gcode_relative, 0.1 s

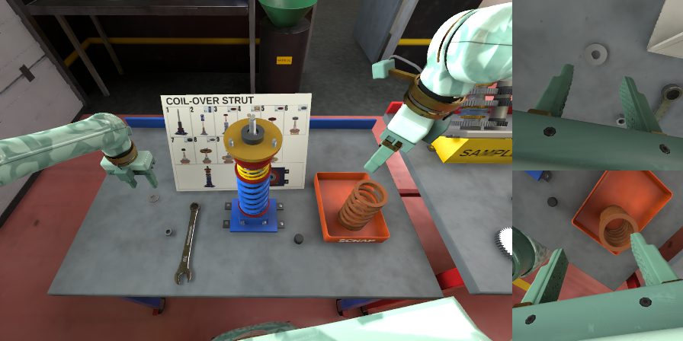R 394 -302 308, 9 7 -99, 64 -77 0, 70. L 570 247 87, 0 0 -100, -18 -98 0, 52. Base. Head -10 53. Camera 150 -13 639, 59 -11 -80, -17 -98 0

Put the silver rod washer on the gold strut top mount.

T2 G91 G1 X-0.1 Y0.9 Z-9.8
